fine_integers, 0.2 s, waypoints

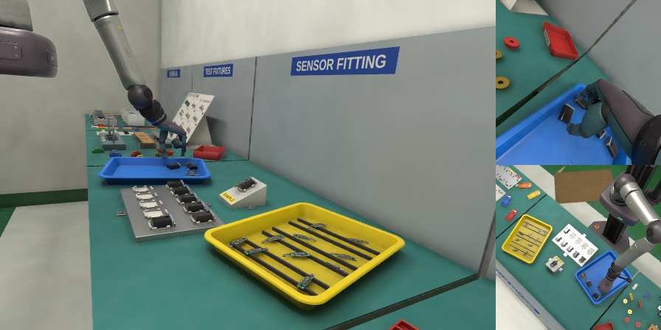R 490 295 857, 6 0 -100, 98 20 6, 36, tips 15 12 125, 15 82 125, 6 44 74, -10 40 66, -22 39 59. Base. Camera 208 -797 1096, 46 86 -23, 89 -46 7
48989,29528,85713,19547,24004,646,3606,1463,1168,12462,1509,8169,12547,629,4380,7430,-1009,3994,6606,-2157,3921,5947,0,0,0

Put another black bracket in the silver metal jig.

49080,29622,85426,19553,23998,723,3605,1475,1147,12461,1513,8133,12549,631,4384,7370,-1016,4031,6558,-2134,3931,5944,2,3,-2
